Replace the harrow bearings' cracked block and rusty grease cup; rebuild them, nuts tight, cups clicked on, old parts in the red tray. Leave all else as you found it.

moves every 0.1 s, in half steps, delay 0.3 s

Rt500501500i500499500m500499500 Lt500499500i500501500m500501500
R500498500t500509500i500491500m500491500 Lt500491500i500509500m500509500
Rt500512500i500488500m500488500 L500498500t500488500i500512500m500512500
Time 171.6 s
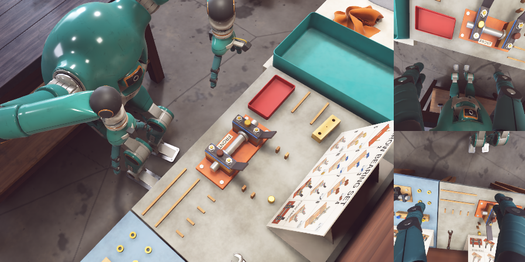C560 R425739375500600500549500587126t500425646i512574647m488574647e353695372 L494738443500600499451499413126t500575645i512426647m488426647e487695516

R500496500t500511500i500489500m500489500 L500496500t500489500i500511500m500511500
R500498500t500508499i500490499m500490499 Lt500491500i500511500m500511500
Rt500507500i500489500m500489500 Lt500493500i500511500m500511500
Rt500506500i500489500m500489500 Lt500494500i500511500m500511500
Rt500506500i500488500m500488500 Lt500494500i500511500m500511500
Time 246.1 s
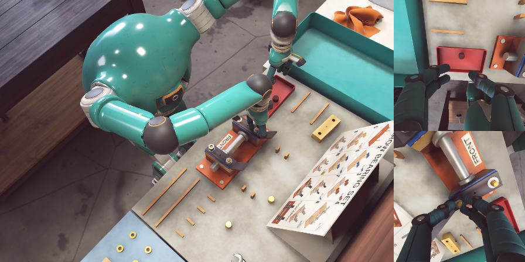C560 R515779410500600500456500590008t500485646i512512647m488508647e454710367 L537767452500600500435500424034t500526645i512475646m488475647e542711526

R500500500500446500500
Rt500511495i500490496m500491496
hold
R500500500500500500500t500512495
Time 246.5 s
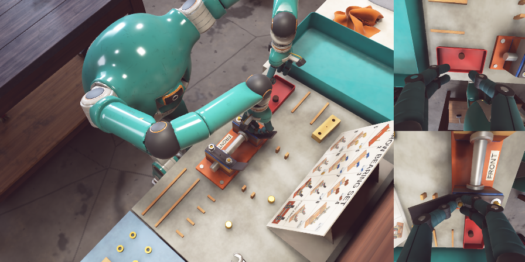C560 R516779410500600501415500552006t500487645i512511646m488508646e454713365 L537767452500600500435500424034t500526645i512475646m488475647e542711526

R500500500500492500500
R500500500499454498500t500510496
R500500500499414498500
R500502500499394498500
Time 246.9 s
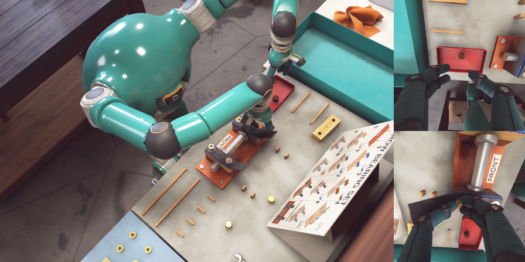C560 R516778410500600500413500549005t500487645i512511646m488508646e454713365 L537767452500600500435500424034t500526645i512475646m488475647e542711526

R500502500499390498500i500491497m500492497e505516496
R500502500499388498500
R500502500497388499500
R500502500497388499500
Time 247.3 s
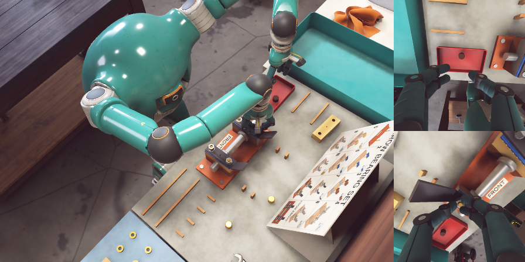C560 R516778410500600501402500480005t500487645i512511646m488507646e455717364 L537767452500600500435500424034t500526645i512475646m488475647e542711526

R500502500500390500500
R500504500500390500500
R500504500499390498500e501512496
R500504500499390498500
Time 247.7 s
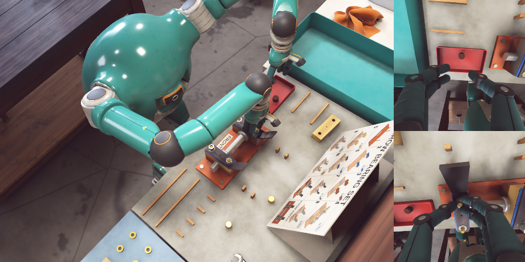C560 R515778410500600500449500414005t500487645i512511647m488507646e456721363 L537767452500600500435500424034t500526645i512475646m488475647e542711526

R500504500500390500500
R500504500500390500500
R500504500499388498500
R500504500501390497500
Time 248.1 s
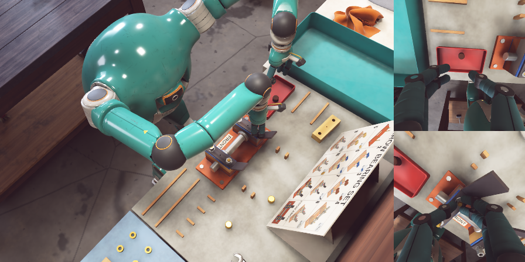C560 R515778410500600500528500404005t500487645i512511647m488507646e457724362 L537767452500600500435500424034t500526645i512475646m488475647e542710526

R500504500500388500500t500509497i500492497m500493497e503512497
R500504500500388500500
R500504500500390500500
R500504500500388500500
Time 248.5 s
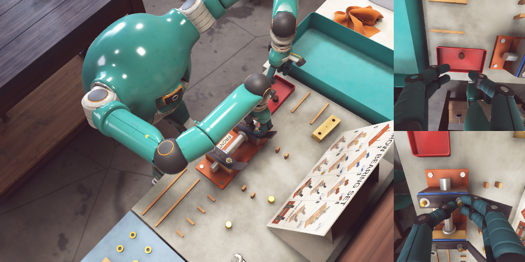C560 R515778410500600500590500456005t500487645i512511647m488507646e457728361 L537767452500600500435500424034t500526645i512475646m488475647e542711526

R500504500499396498500
R499504503500434500500
hold
R499506503
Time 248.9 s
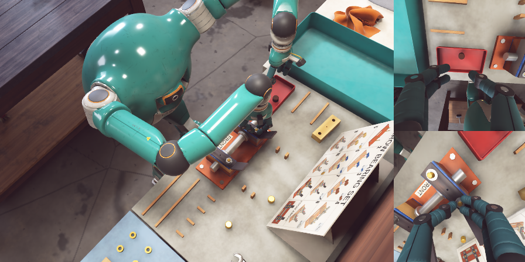C560 R515778410500600500594500534005t500487645i512511647m488507646e458730361 L537767452500600500435500424034t500526645i512475646m488475647e542711526

Re497496499
hold
hold
Rt500507497i500493497m500494497
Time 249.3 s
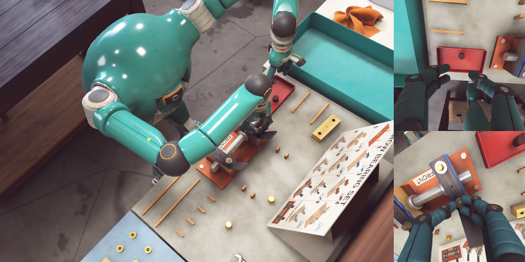C560 R515778410500600500590500544005t500487645i512511647m488507646e458730361 L537767452500600500435500424034t500526645i512475646m488475647e542710526

R497506503500504500500t500502499i500498499m500498499
R497502503500510500500t500499500i500501500m500501500
R497498503503524501500t500498500i500502500m500502500
R497496505503562501500t500497500i500503500m500503500
R497494505501600502500t500495500i500504500m500504500
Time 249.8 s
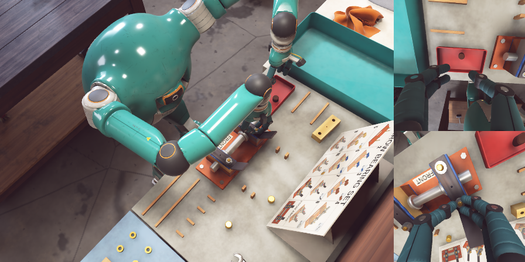C560 R515778410500600500591500542006t500487645i512512647m488508646e457730361 L537767452500600500435500424034t500526645i512475646m488475647e542710526

R499496504499616503500i500506499m500508499
R501500502501620502500i500504500m500507499e497480503 Le499500498
R501500502500620500500i500502500
R500498500500620500500m500502500
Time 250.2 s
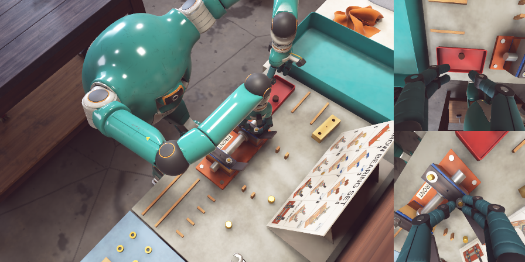C560 R515777410500600500599500490014t500483645i512515647m488513647e457728362 L537767452500600500435500424034t500526645i512475646m488475647e542710526

R500498500501618502500
R502500499501620502500
R503500501501620502500
R503500501501620502500m500499500e495480504
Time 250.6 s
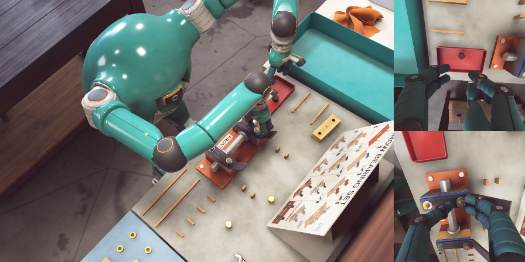C560 R515777410500600500555500416020t500481645i512518647m488519646e456724362 L537767452500600500435500424034t500526645i512475646m488475647e542710526

R502498499501620502500
R502500499500620500500
R502500499501620502500m500500501
R502500499501620502500e497474509
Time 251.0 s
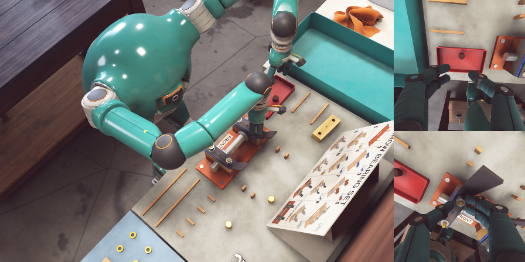C560 R515777410500600501469500405020t500481645i512518647m488518646e456720363 L537767452500600500435500424034t500526645i512475646m488475647e542710526

R499498498501620502500
R499498498501618502500
R499500498501620502500
R502500499501620502500
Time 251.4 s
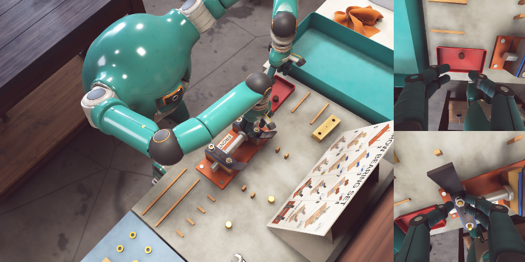C560 R516777410500600500407500464020t500481645i512518647m488518647e455716364 L537767452500600500435500424034t500526645i512475646m488475647e542710526

R500500500501620502500
R499500498501620502500e494472513
R500498500501618502500
R500498500501618502500
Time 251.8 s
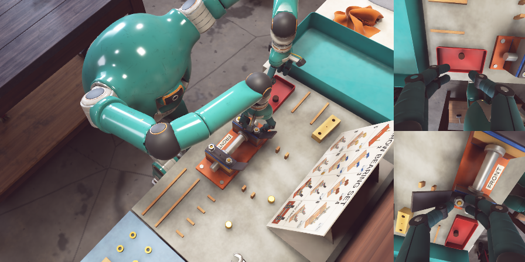C560 R515777410500600500414500551020t500481645i512518647m488518647e454712366 L537767452500600500435500424034t500526645i512475646m488475647e542710526

R500504500501612502500
R498510501501600502500
R498506501500562500500
R500502500
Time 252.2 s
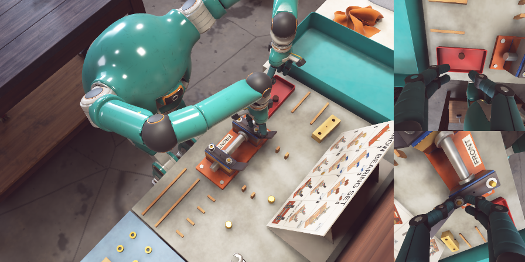C560 R515777410500600500484500599020t500481645i512518647m488518647e453706369 L537767452500600500435500424034t500526645i512475646m488475647e542711526

hold
hold
R501500497t500504501i500495500m500494500
hold
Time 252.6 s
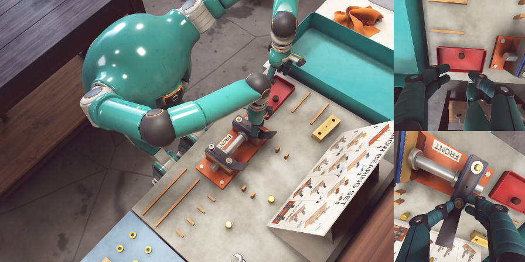C560 R515778410500600500521500598020t500481645i512518647m488518647e452704370 L537767452500600500435500424034t500526645i512475646m488475647e542711526

Rt500505500i500495500m500494500
Rt500506500i500495500m500494500
Rt500501500i500495500m500494500
R500500500500494500500i500499500m500494500
R501500502500454500500t500504498i500498499m500498499
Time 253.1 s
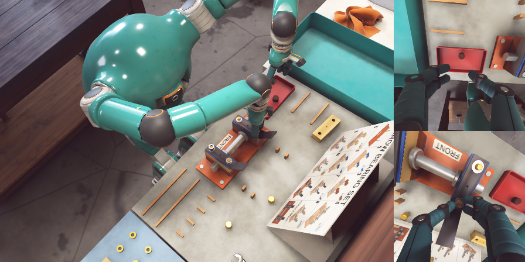C560 R515778409500600500521500598012t500485646i512513647m488513647e452705370 L537767452500600500435500424034t500526645i512475646m488475647e542711526

R502500499500412500500t500509497i500496498m500496498
R502502499500394500500t500511496i500494498m500495497e505520490
R500500500499392498500i500493497m500494497
R501502502499390498500t500510496i500492497m500493497
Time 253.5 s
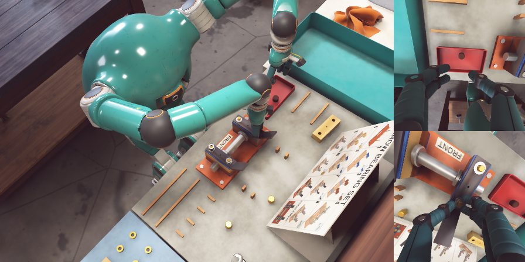C560 R515778410500600500497500600009t500485646i512512647m488509647e453707368 L537767452500600500435500424034t500526645i512475646m488475647e542711526

R501504502499388498500t500505498i500496498m500498499
R500506500499388498500t500502499i500497499
R500506500499388498500t500502500m500499500
R500506500497390499500t500503499i500496498m500498499
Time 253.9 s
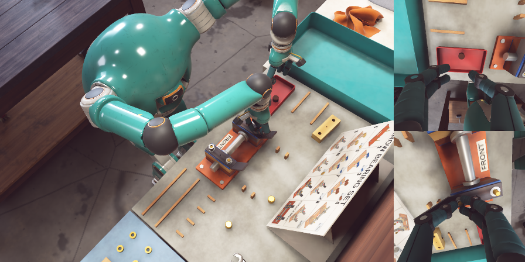C560 R516777410500600500426500567000t500493643i512510646m488505645e454712366 L537767452500600500435500424034t500526645i512475646m488475647e542710526

R500506500497390499500i500495498e508518497
R500506500498390501500t500504498i500494498m500497498
R500506500500390500500
R500508500499388498500t500505497i500493497m500496498
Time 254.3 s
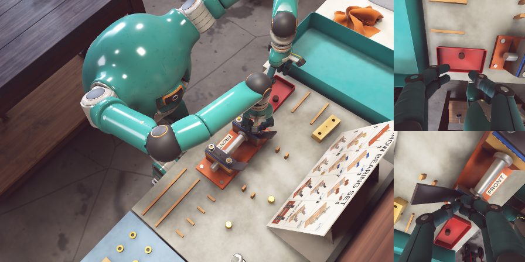C560 R516777410500600500401501490000t500493644i512510646m488506645e455716364 L537767452500600500435500424034t500526645i512475646m488475647e542710526

R499508498499388498500e503516495
R499508498500390500500
R502506499500390500500
R500506500499388498500
